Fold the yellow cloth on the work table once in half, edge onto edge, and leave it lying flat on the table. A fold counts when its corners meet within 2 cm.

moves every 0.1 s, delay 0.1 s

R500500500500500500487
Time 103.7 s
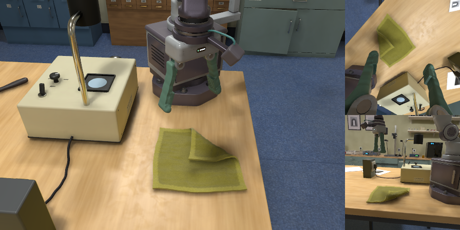C538 R508585373500600501415500447100

R501508505500499500500
R503521513499498500471
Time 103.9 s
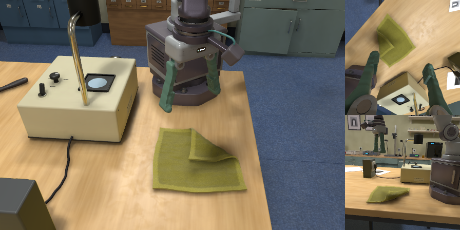C538 R508586373500600501415500447090

R505534520499496500500
R506543523500495500471
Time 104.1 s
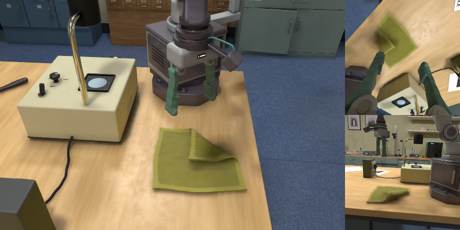C538 R509591376500600500416500446069

R505548522500494500500
R504550520500494500482
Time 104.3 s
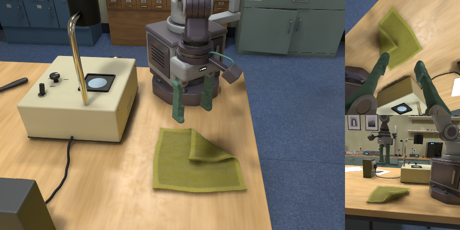C538 R510601381500600500418500442050

R503551516500494500500
R503552512500494500500
